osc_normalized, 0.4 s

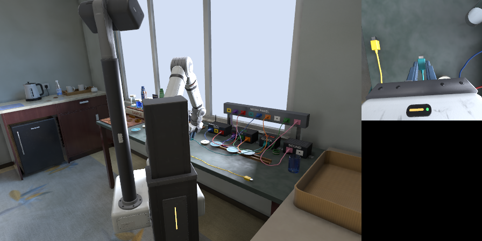R 546 -255 47, 33 18 -93, 48 -88 0, 19. Base. Camera -815 88 615, 93 -19 -30, -22 -97 -6

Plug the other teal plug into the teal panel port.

[-0.024, -0.138, 0.577, -0.003, -0.003, -0.353, 0.82, 0.000, 0.000, 0.000]
